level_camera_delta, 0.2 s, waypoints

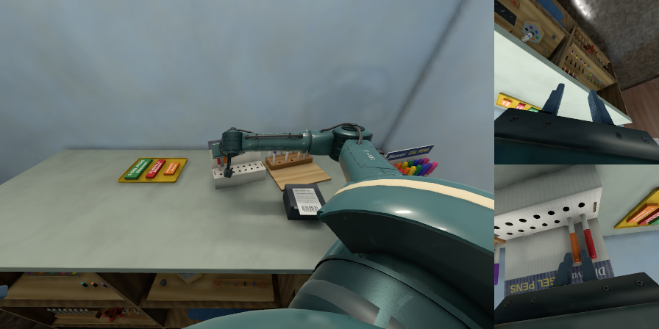R -89 351 568, -24 62 74, -96 -1 -29, 17. L -468 356 90, -21 90 37, -86 0 -50, 46. Base. Head -40 36. Camera 495, 0 58 81, 100 0 0

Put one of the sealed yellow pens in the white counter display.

R517482482500500500500 L500500500 B500500500
